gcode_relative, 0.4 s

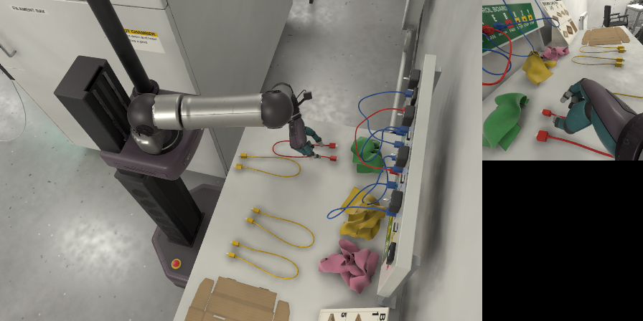R 502 213 52, 71 0 -70, 0 -100 0, 19, tips 15 23 124, 15 71 125, 6 43 74, -10 40 66, -22 39 59. Base. Camera 635 -531 1276, -27 45 -85, 94 30 -14

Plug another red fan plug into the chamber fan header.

G91 G1 X0.8 Y-0.4 Z-1.8 A0.0 B0.0 C0.0 S19.1
